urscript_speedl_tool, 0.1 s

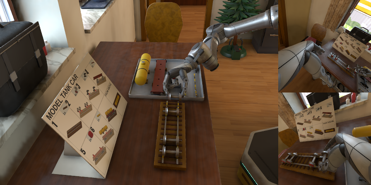R 126 615 855, -12 60 -79, -99 3 17, 34, tips 13 15 134, 17 82 135, 7 49 68, -11 46 60. L 435 416 497, -47 57 67, 76 -12 64, 104, tips 9 10 133, 25 -112 135, 6 -113 135, -11 -113 131. Base. Camera 707, -3 58 81, 100 5 0

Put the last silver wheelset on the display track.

speedl(in_tool([-0.009, 0.021, 0.046, 0.00, 0.00, 0.00]), a=5) # right
rq_move(210) # right
set_thumb([0.000, 0.000, 0.000]) # right
set_index([0.000, 0.000, 0.000]) # right
set_middle([0.000, 0.000, 0.000]) # right
set_ring([0.000, 0.000, 0.000]) # right
speedl(in_tool([0.000, 0.000, 0.000, 0.00, 0.00, 0.00]), a=5) # left
rq_move(0) # left
set_thumb([0.000, 0.000, 0.000]) # left
set_index([0.000, 0.000, 0.000]) # left
set_middle([0.000, 0.000, 0.000]) # left
set_ring([0.000, 0.000, 0.000]) # left
set_base([0.000, 0.000, 0.00])
